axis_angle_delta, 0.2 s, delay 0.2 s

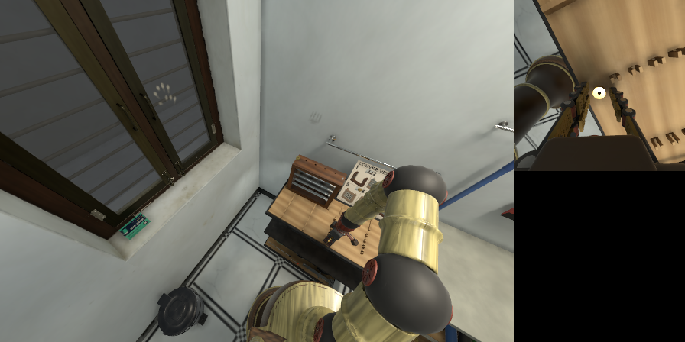R 465 -134 44, 1 0 -100, 76 -65 1, 38. Base. Camera 54 207 1058, 62 14 -77, 22 -97 0

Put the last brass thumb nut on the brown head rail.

position: 0.1 -0.1 -0.8
base: 0.0 0.0 0.0
